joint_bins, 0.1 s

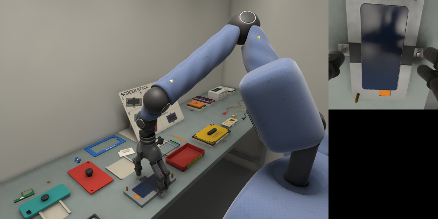R joints 137 11 -115 125 -51 31 9, 521 74 41, -1 -2 -100, -96 -26 2, 116, tips 0 -71 177, 15 70 179, -15 67 179. Torso joints 460. Base. Camera -87 397 632, 78 -50 -39, -54 -84 -1

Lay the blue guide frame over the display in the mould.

129 135 128 127 130 126 124 205 128 128 128 128 128 128 128 126 128 128 128 128 128
